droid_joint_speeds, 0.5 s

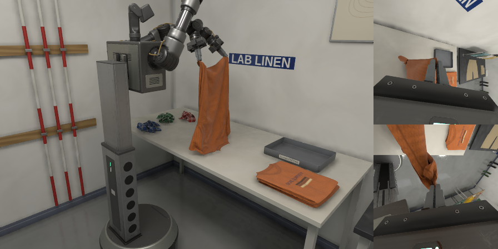R joints 155 9 -127 125 -77 60 -26, 333 -248 611, -24 -49 -84, 34 -85 40, 2. L joints 113 -9 -95 53 -53 7 -22, 691 -164 610, 49 -52 -70, -21 -85 48, 5. Torso joints 939. Base. Camera -824 -1336 736, 66 68 -32, 72 -69 1

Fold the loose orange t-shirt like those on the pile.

[0.00, 0.02, 0.00, 0.03, 0.00, -0.01, 0.01, 0.99, 0.01, -0.02, 0.00, -0.02, 0.00, 0.00, 0.00, 0.94, 0.000, 0.000, 0.000, -0.187]
